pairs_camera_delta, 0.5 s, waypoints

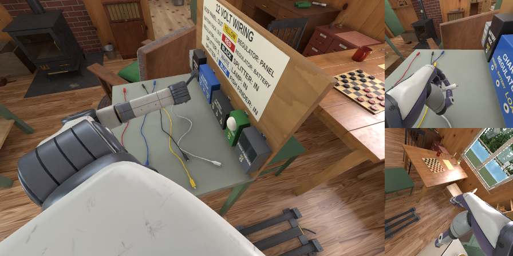R 615 145 -41, 0 62 79, 69 -57 44, 96, tips 15 -12 123, 21 106 124, 4 106 125, -13 107 122, -28 104 102. L -49 -143 796, 32 27 91, 71 56 -42, 1, tips 17 -35 106, 19 -56 108, 6 -45 62, -10 -43 56, -22 -42 51. Base. Head 44 52. Camera 617, 0 -62 -79

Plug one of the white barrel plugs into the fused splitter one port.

R: position x=+0 y=+0 z=+0 | L: position x=+63 y=+77 z=-79 rotation rx=-1.9 ry=+12.0 rz=+17.5 grip=-1 thumb thumb_x=+2 thumb_y=-15 thumb_z=-9 index index_x=+4 index_y=+17 index_z=-11 middle middle_x=+0 middle_y=+0 middle_z=+0 ring ring_x=+0 ring_y=+0 ring_z=+0 little little_x=+1 little_y=+1 little_z=+1
